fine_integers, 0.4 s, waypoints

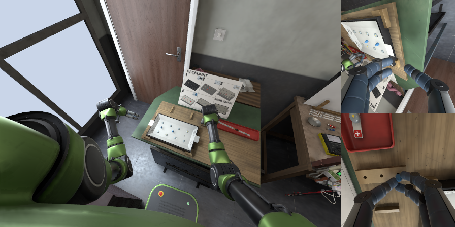R 656 -69 891, 0 0 -100, -100 9 0, 0, tips 0 -9 144, 12 12 147, -12 0 143. L 512 406 958, 29 -63 -72, 33 77 -54, 22, tips 0 20 145, 12 -19 147, -12 -19 147. Base. Camera 104 23 1710, 55 17 -82, 29 -96 0
65605,-6899,89132,-21208,23177,-22,0,0,-894,14382,1151,1232,14684,-1152,13,14325,51245,40564,95764,3141,25733,-8933,2195,0,2010,14520,1152,-1922,14651,-1151,-1869,14679,0,0,0

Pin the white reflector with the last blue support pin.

61475,-3473,92473,-21209,23178,-14,0,0,75,13978,1151,-276,14078,-1151,-286,14136,51238,40567,95762,3091,25851,-8984,2162,0,1883,14520,1151,-1835,14673,-1151,-1857,14684,16,-2,-1
